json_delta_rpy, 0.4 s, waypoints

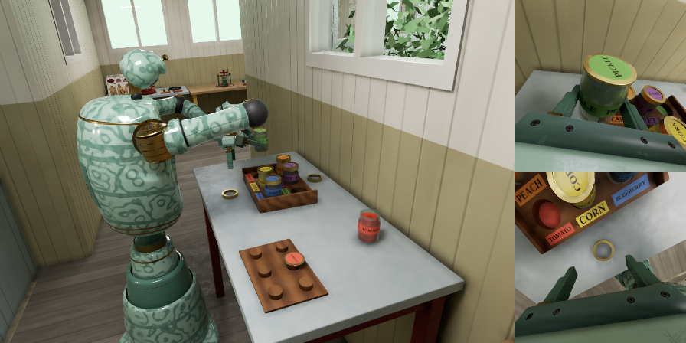R 387 -14 158, 0 -1 -100, -50 -86 1, 88. L 596 105 169, 87 -36 -34, -39 -92 0, 67. Base. Camera -106 -1216 662, 42 82 -40, 88 -48 -6

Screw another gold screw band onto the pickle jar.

{"right": {"position": {"x": -20.7, "y": 3.8, "z": -135.4}, "rotation": {"roll": 0.5, "pitch": 0.2, "yaw": 5.1}}, "left": {"position": {"x": -0.6, "y": -0.1, "z": 1.4}, "rotation": {"roll": 0.0, "pitch": -0.2, "yaw": -0.1}, "grip": 0.50}, "base": {"forward": -0.1, "left": 0.2, "turn_left": 0.0}}
